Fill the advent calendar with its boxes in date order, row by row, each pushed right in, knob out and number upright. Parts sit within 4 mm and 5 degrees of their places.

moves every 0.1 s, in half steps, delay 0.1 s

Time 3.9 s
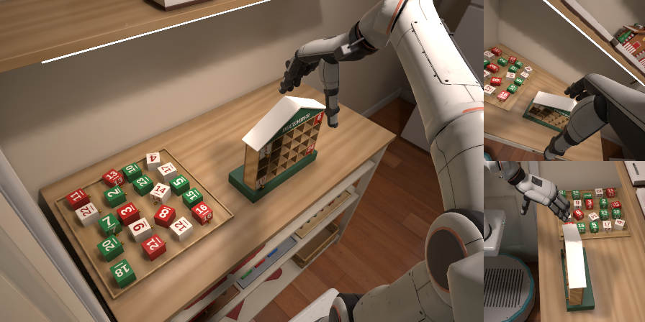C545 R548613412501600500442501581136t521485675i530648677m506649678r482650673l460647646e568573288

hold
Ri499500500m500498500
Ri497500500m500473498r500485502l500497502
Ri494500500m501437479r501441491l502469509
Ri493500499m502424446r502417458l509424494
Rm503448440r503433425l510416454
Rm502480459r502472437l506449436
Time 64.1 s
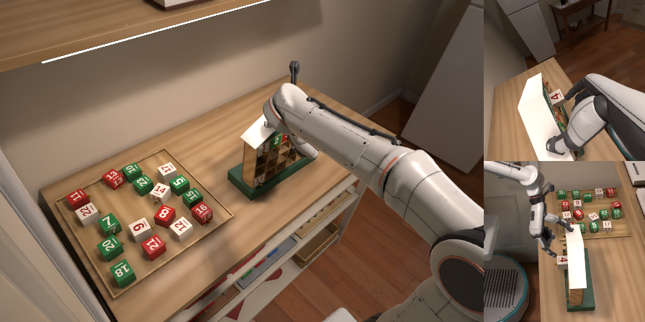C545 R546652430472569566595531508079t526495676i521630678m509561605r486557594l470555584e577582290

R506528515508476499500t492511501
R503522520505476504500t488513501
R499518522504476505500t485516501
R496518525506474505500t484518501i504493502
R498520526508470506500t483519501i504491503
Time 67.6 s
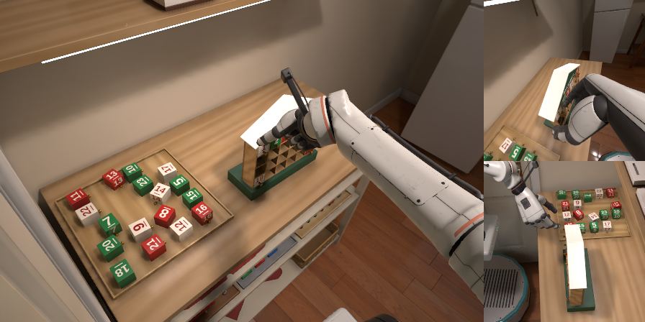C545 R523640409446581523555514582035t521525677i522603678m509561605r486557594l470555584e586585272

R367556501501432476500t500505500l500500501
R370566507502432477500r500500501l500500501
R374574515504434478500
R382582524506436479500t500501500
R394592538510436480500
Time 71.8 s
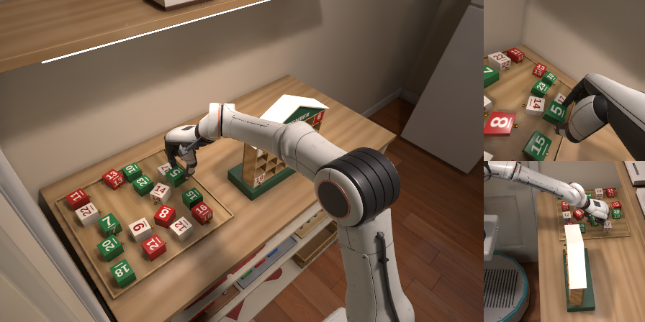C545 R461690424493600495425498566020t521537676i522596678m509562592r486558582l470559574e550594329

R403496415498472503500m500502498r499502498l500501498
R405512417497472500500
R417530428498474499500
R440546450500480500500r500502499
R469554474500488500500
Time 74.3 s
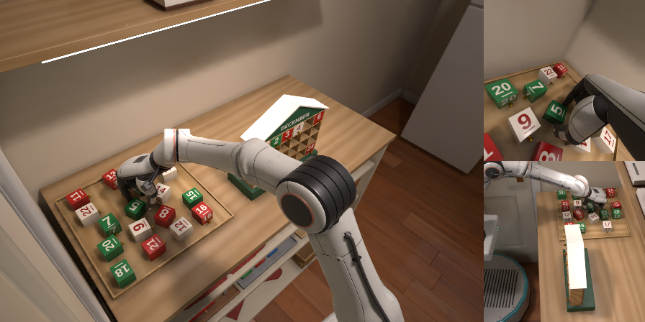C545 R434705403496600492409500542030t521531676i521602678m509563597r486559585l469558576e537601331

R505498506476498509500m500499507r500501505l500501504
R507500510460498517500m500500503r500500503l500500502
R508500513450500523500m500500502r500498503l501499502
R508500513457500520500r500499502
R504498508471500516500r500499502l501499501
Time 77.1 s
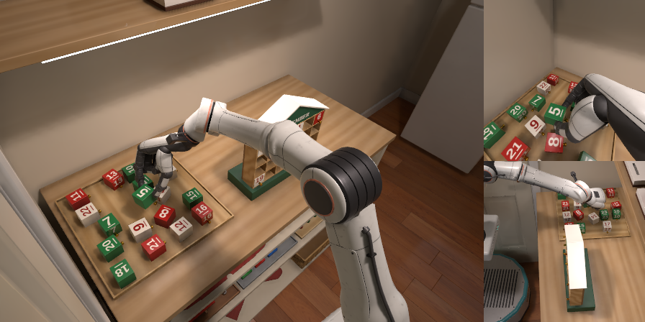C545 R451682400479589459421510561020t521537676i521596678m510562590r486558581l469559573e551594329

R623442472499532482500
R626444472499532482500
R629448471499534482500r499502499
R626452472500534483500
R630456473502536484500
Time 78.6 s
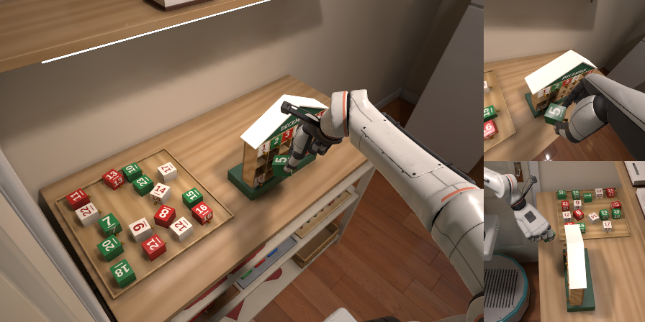C545 R549657411472596501533509594021t521537676i521596678m510564589r485561580l469559572e579583275

R596500592518546503500
R589504594520544507500
R582506594520542510500
R566508589520540513500
R545510576519534514500
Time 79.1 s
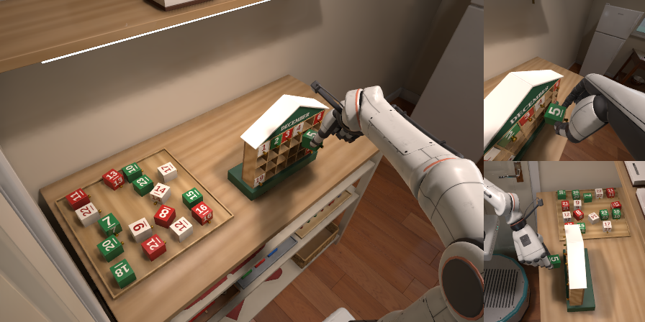C545 R572657436468591527566501575021t521537676i521596678m510564589r485561580l469559572e576582289

R522506554516524512500
R506504532513514510500
R498500513506508505500
R498500503
hold
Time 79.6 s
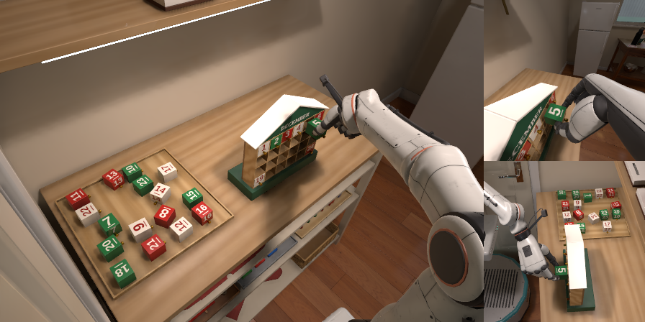C545 R574658445465586538575501566021t521537676i521596678m510564589r485561580l469559572e576582294

R500500500501500498500
hold
hold
R498498499
R496498502500502500500
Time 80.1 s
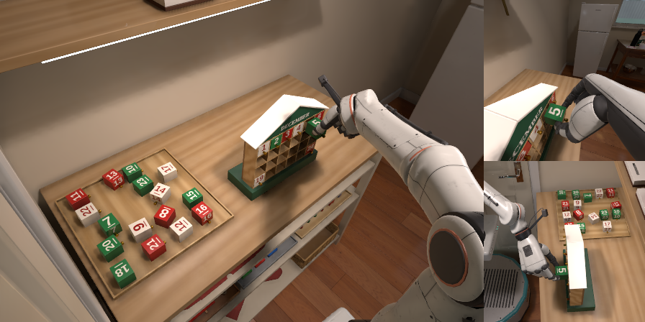C545 R574658445466586539575500566021t521537676i521596678m510564589r485561580l469559572e576582294

R492498507
R491500508
R491502508500502500500
R492502507500504500500
R494500505
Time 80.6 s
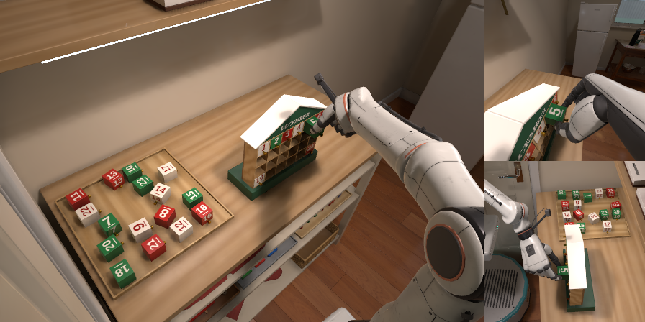C545 R572658447467586539577500564021t519537676i521596678m510564589r485561580l469559572e576582296

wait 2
R498502499t503519495i503481495
R501500498t501506499i501493499
R502500497t500499500i500501500
R505500494500502500500t500499500i500501500
R514500485499506504500t500499500i500502500
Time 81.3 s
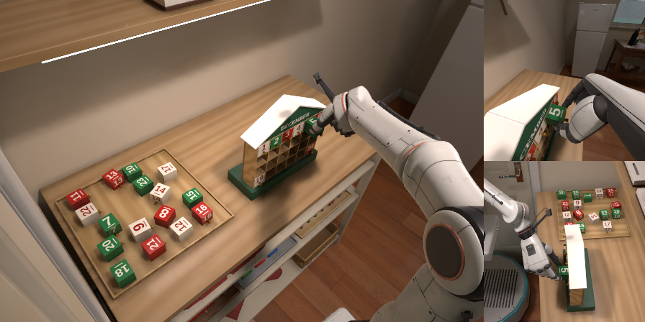C545 R572658447467586540577500564024t519535676i521598678m510564589r485561580l469559572e576582296

R521498476498512509500t500498500i500502500
R517492470498518513500t500494500i500505500m500499503r500499502l500499502
R504484471494522518500t501489500i500510500m500499508r500500505l500499504
R484468468491536528500t502485500i501514500m499497510r500499506l500498504
R465456466488548536500t502483500i501516500m499499510r500499504l502496505
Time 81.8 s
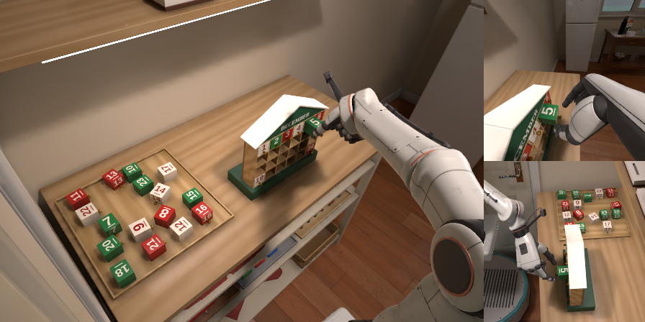C545 R575656441463582543586512551036t520527676i521607678m510562595r485561583l469558576e576582290

R453446462486556542500t501483500i500517500m499500507r501496506l501497505
R450446463484556545500t501483500i500517500m500501505r500497506l501499504
R457454468486548539500t500488500i500512500r500498505
R462464477489538532500t500493500r500500503l501500502
R468484499493524522500m500500501r500501502l501500502
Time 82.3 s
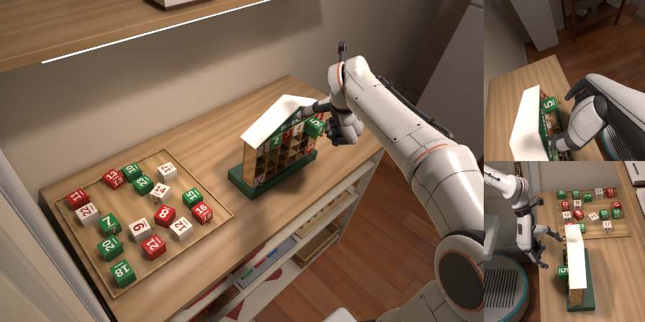C545 R563642432459573555588547503074t521502676i521632678m509562605r486556592l470555582e576582289

R473502520496512512500l500500502
R478512529496504505500r500500501l500501502
R484512525
R491506516
R496500505502500501500
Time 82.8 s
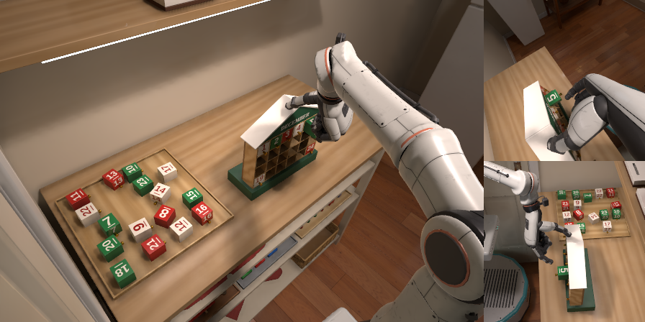C545 R557644437459571556584554493075t521500676i521633678m509562606r486557594l470556585e575582297

hold
hold
R502512507502498497500
R504526515506496492500
R508534513508492489500
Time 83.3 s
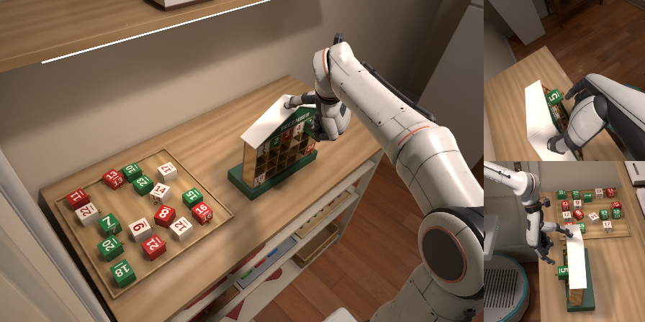C545 R557645439459571557585553495076t521500676i521633678m509562606r486557594l470556585e575582298

R512536507510488490500
R511536508512482497500t499508501
R506532512512480504500t495512502
R501526516510482507500t492515502
R497520520510480507500t489518502
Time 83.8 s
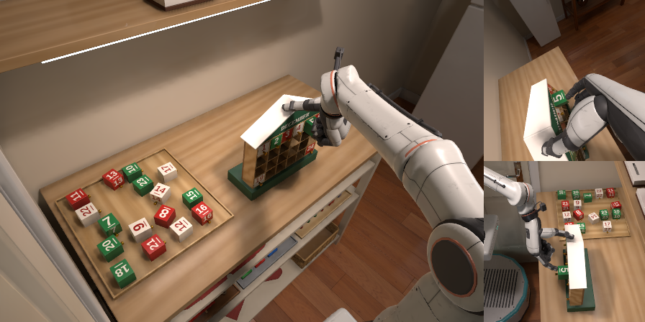C545 R558649441450563559583553514089t529488675i519636677m509562606r486557594l470556585e576582292

R493520522511476508500t488521502i503494501
R495522524514474511500t488523502i504492502
R496524522514474511500t487524501i504491502
R497522520516476509500t487525501i505490502
R497520518514482505500t486527501i505491502
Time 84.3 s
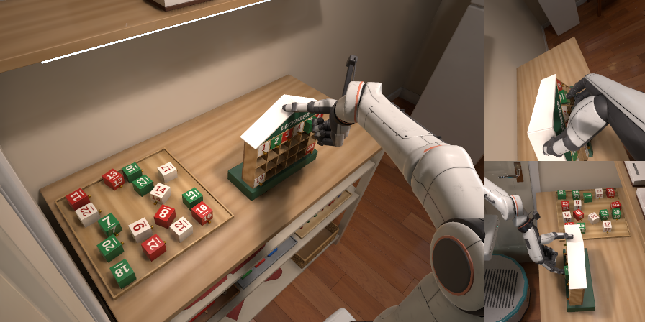C545 R557650445433551554573559534086t527492676i519636677m509562606r486557594l470556585e576582293

R498520513509486502500t485528500i505490502
Rt484529500i506491502
R500516507504494498500t483531500i506490502
R499508502497504498500t483533499
R498496493488512496500t483534499i507489502
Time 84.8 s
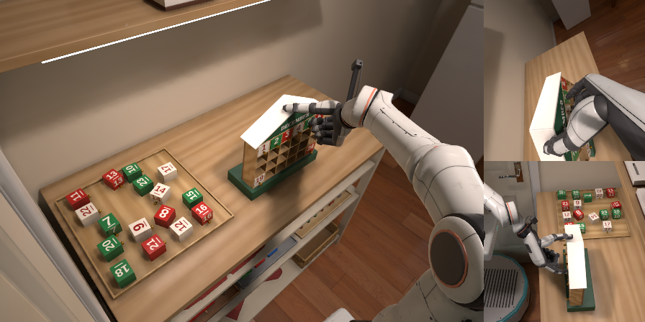C545 R556650446429547553569561538084t525492676i520634678m509562606r486557594l470556585e576582294

R498478479487512498500t485534499
R502464467489508502500t488531499i501495501
R503472472493504502500t494524499i498503500
R503488490t500513500i496507499
Rt501501501i496507499
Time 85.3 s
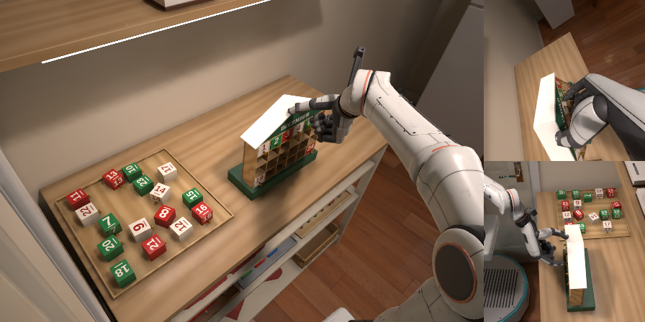C545 R556643440434551555572565525049t509523675i524627679m509562606r486557594l470556585e576582289

Rt503495501
Rt504491501
Rt506489501
Rt508486500
Rt508487500
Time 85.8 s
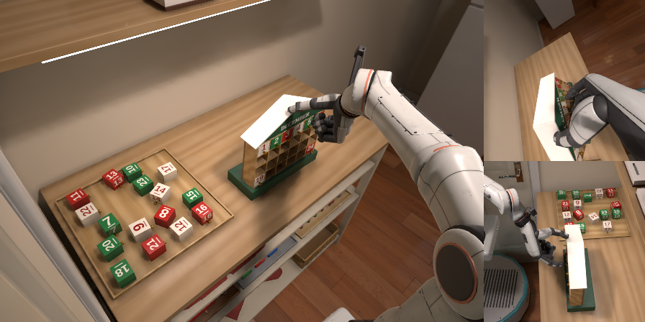C545 R556643441434551555572565525063t514513677i521632679m509562606r486557594l470556585e576582290

Rt505490500
R502498494t502503500i500499500
R509492482t501511500i500493500
R516484469501498498500i500490500
R514480461502490487500t500510500i500490500
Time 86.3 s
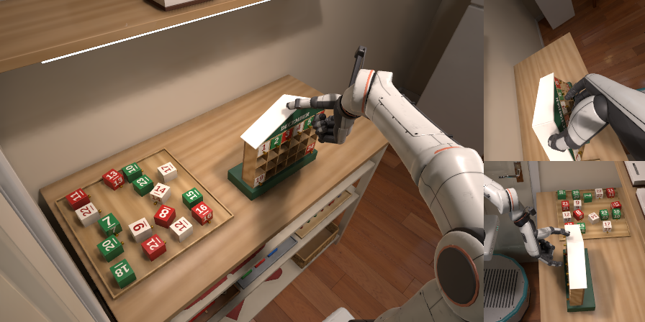C545 R557642438434551555572565526063t521510677i521628679m509562606r486557594l470556585e576582286

R500482453500478473500t500509500i500490500
R463482440500464463500t500509500i500490500
R425476426501450456500t500509500i500490500
R398476423502444457500t500498500i500500499
R386484429503442462500t500506499i501493499m500500498r500500498l501500498
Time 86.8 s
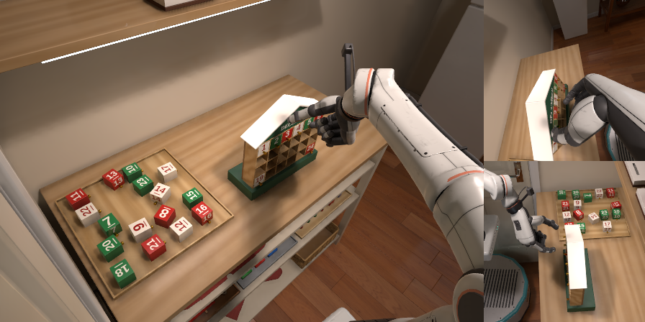C545 R548638422438570536576542549041t522524677i521611678m509562606r486557594l470556585e579584275

R377498438502440467500t500501500i500496500m500499500r499500500l501500500
R370510447502440471500t500504500i500495500m500500501r500500501
R367526461501444476500t500506499i500495499m500501500r500501500l500500501
R366536469502444477500t501517497i502484497m500500496r500501496l500500497
R366546475503446480500t500504500i500496500m500500499r500500499l500500499
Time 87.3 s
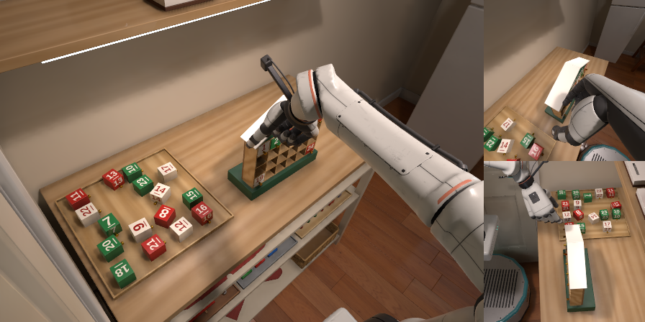C545 R515641406451587508550521584032t522529676i522604677m509562605r486557593l470556584e583583281

R365550477502448481500t500494501i499505501m500500502r500499502l500500501
R370554477503450482500
R368556476506450485500r500500501
R369558475508452486500
R370560473508452486500
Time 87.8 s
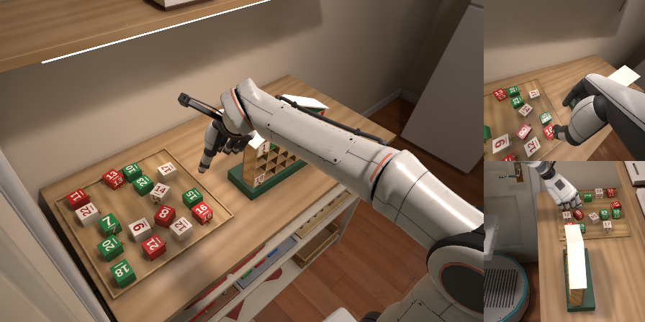C545 R481656400470595492510511599035t522527676i522605678m509562606r486557594l469556585e571582297

R370562470510452487500
R371562469511454488500
R372564467511454488500
R374566468513452490500
R378568466516452489500
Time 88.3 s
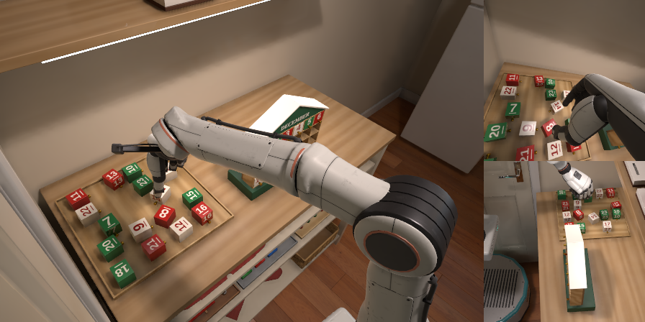C545 R448673392489599491468505595035t522527676i522606678m509562606r486557594l469556585e551587310

R382570464516452489500
R395572467516456489500
R418566473516460489500
R449552482513470492500
R476532492509480494500
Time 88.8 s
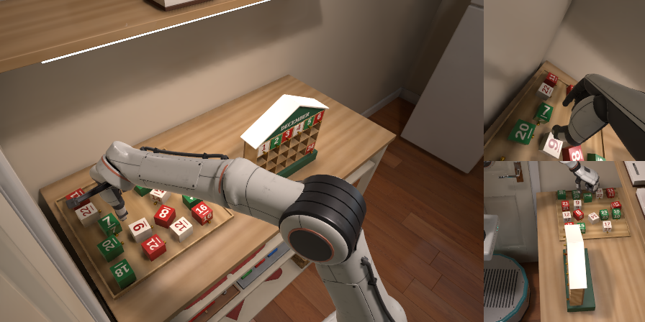C545 R422691386505600503433501574035t522527676i522606678m509562606r486557594l469556585e532597315

R494514498
hold
R503498500
R501498498
R501502498
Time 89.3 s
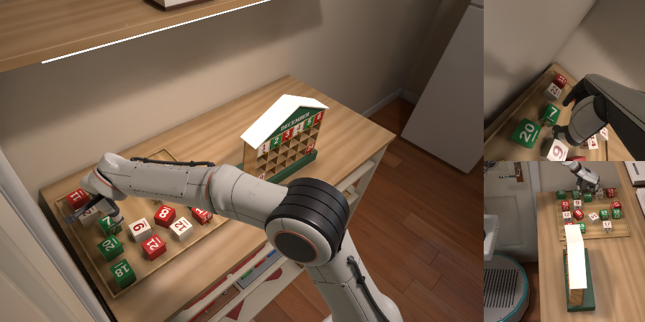C545 R420695385506600506429500570035t522527676i522606678m509562606r486557594l469556585e531598316

R500510500
R497520500
R497528500
R500530500
R503526500
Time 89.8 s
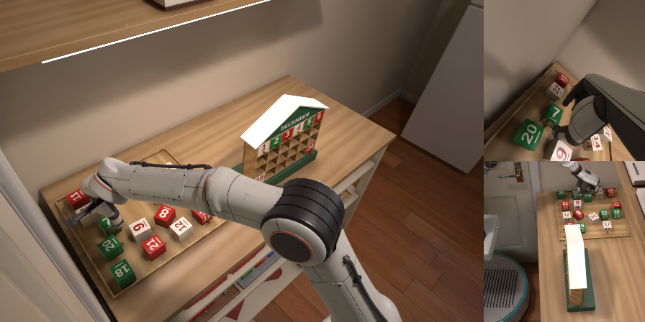C545 R419700385506600506429500570035t522527676i522606678m509562606r486557594l469556585e529599317

R503520500
R503508500502498501500
R503502500
hold
hold
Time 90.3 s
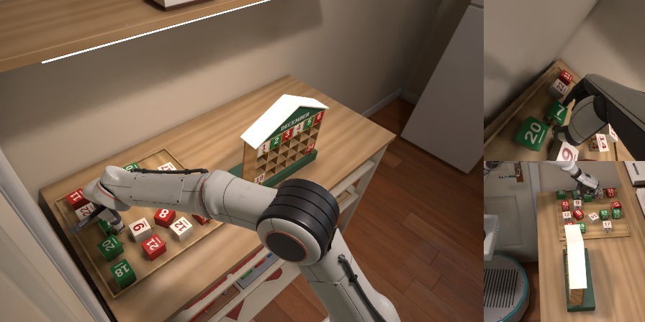C545 R419704385506600507428500570035t522527676i522606678m509562606r486557594l469556585e528600317

Rt500504500i500498500
Rt500506500i500496500
hold
Rt500504500i500496500
Rt500504500i500497500
Rt499500500i499500500
Rt501509498i501491498m500500497r500501498l501500498
